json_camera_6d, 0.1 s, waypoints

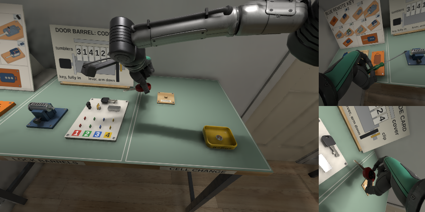R -48 -70 462, 33 62 71, -26 -66 70, 20, tips 17 22 107, 17 69 108, 6 44 65, -10 42 58, -21 41 52. L -532 14 260, 21 65 73, 40 63 -67, 2, tips 18 -33 107, 19 -57 108, 7 -44 68, -10 -41 61, -20 -38 55. Base. Head -14 27. Camera 1188, 6 -74 -67
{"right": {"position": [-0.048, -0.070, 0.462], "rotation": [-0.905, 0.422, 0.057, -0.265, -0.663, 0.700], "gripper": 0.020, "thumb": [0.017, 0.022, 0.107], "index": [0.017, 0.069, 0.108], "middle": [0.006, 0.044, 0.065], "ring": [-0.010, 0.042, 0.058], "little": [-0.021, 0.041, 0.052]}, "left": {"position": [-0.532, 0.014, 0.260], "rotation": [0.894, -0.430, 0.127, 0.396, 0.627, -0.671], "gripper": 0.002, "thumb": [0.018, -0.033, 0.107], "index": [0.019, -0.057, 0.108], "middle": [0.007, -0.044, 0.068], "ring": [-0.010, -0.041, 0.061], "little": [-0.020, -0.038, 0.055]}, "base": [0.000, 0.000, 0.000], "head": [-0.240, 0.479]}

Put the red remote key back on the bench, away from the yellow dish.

{"right": {"position": [-0.019, -0.076, 0.484], "rotation": [-0.817, 0.568, -0.097, -0.497, -0.608, 0.619], "gripper": 0.005, "thumb": [0.017, 0.026, 0.106], "index": [0.018, 0.063, 0.106], "middle": [0.006, 0.044, 0.065], "ring": [-0.010, 0.041, 0.058], "little": [-0.021, 0.041, 0.052]}, "left": {"position": [-0.531, 0.014, 0.260], "rotation": [0.896, -0.428, 0.123, 0.393, 0.631, -0.669], "gripper": 0.001, "thumb": [0.019, -0.042, 0.102], "index": [0.020, -0.048, 0.103], "middle": [0.007, -0.044, 0.069], "ring": [-0.010, -0.042, 0.061], "little": [-0.020, -0.038, 0.055]}, "base": [0.000, 0.000, 0.002], "head": [-0.231, 0.476]}
